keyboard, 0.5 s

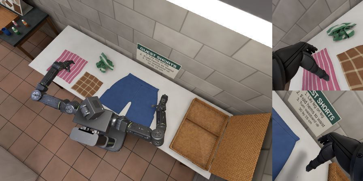R 295 1397 411, 17 97 19, 32 -24 92, 81, tips 13 -10 103, 18 89 104, 3 90 105, -11 90 102, -24 88 86. L -610 1339 730, 0 100 0, -30 0 -95, 81, tips 13 10 103, 18 -89 104, 3 -90 105, -11 -90 102, -24 -88 86. Base. Camera 1583, 3 94 34, 100 -3 0

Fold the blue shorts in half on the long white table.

R> a28 f78 w115 k6 q7 j2
